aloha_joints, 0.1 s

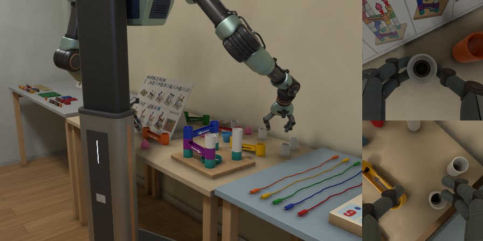R joints -16 46 72 82 -43 27, 392 -500 121, 44 25 -86, 49 -87 0, 57, tips 0 -38 146, 12 37 147, -12 37 147. L joints -21 8 85 40 -48 21, 329 202 40, 32 -38 -87, -77 -63 0, 32, tips 0 25 145, 12 -25 146, -12 -24 146. Torso joints 886. Base. Camera -1114 -936 566, 82 50 -26, 52 -86 -1
[-0.366, 0.147, 1.478, 0.701, -0.846, 0.358, 0.26, 0.000, 0.025, 0.145, 0.012, -0.025, 0.146, -0.012, -0.024, 0.146, -0.287, 0.796, 1.253, 1.434, -0.752, 0.464, 0.46, 0.000, -0.038, 0.146, 0.012, 0.037, 0.147, -0.012, 0.037, 0.147, 0.886, 0.000, 0.000, 0.000]

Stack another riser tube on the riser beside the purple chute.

[-0.365, 0.147, 1.477, 0.702, -0.846, 0.357, 0.14, 0.000, 0.013, 0.142, 0.012, -0.016, 0.144, -0.012, -0.015, 0.143, -0.198, 0.714, 1.223, 1.123, -0.658, 0.942, 0.46, 0.000, -0.038, 0.146, 0.012, 0.037, 0.147, -0.012, 0.037, 0.147, 0.886, 0.000, 0.000, 0.000]
